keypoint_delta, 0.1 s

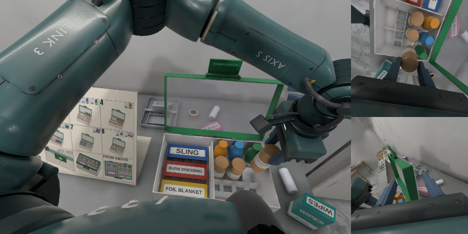R 302 277 343, -87 19 46, 49 21 85, 62. L 231 350 214, 2 99 13, 12 -13 98, 39. Base. Head 21 47. Camera 553, 0 73 68, 100 0 0

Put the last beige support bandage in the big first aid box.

R500500500 L500538500499500495500499505 B500500500
